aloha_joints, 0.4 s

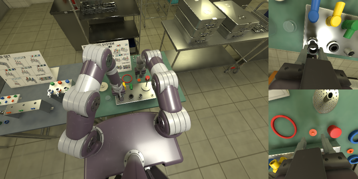R joints -1 69 18 57 1 37 0, 562 -176 67, 0 1 -100, 0 -100 -1, 53. L joints -27 50 11 112 -1 7 27, 372 32 115, 1 0 -100, -1 -100 0, 39. Torso joints 852. Base. Camera 7 -14 889, 46 -9 -88, -20 -98 0
[-0.468, 0.870, 0.198, 1.948, -0.021, 0.116, 0.476, 0.41, -0.023, 1.204, 0.306, 0.989, 0.014, 0.638, 0.007, 0.57, 0.852, 0.000, 0.000, 0.000]

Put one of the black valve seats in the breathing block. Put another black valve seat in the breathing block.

[-0.464, 0.870, 0.201, 1.951, -0.022, 0.111, 0.472, 0.31, -0.027, 1.203, 0.305, 0.989, 0.014, 0.639, 0.011, 0.57, 0.852, 0.000, 0.000, 0.000]
